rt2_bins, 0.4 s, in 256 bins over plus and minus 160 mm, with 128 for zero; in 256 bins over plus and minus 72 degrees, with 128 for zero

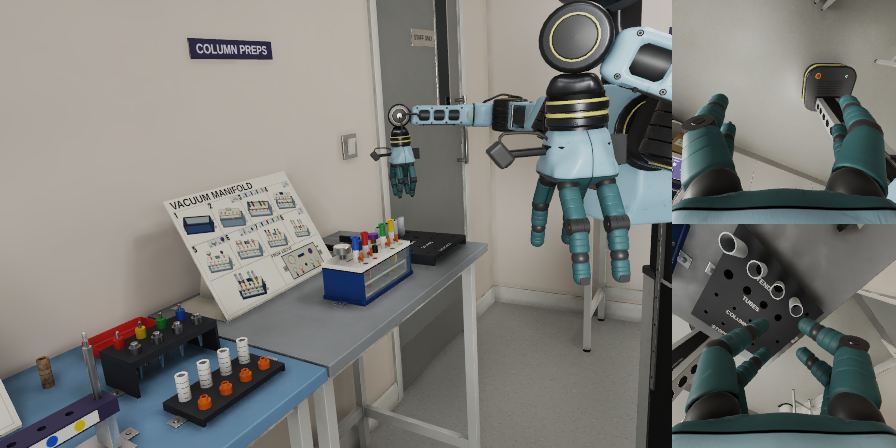R 407 -544 169, 0 1 -100, 19 -98 -1, 29, tips 19 -22 131, 19 23 131, -19 22 131, -19 -22 131. L 291 417 266, 0 0 -100, 0 -100 0, 112, tips 19 66 131, 19 -66 131, -19 -66 131, -19 66 131. Base. Camera 510 972 451, 7 -97 -23, -99 -5 -9

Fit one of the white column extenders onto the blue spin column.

0 127 121 79 128 128 129 189 128 128 128 128 128 128 128 128 128 128 128 128 128 128 128 128 128 128 0 128 128 128 128 128 128 128 128 128 128 128 128 128 128 128
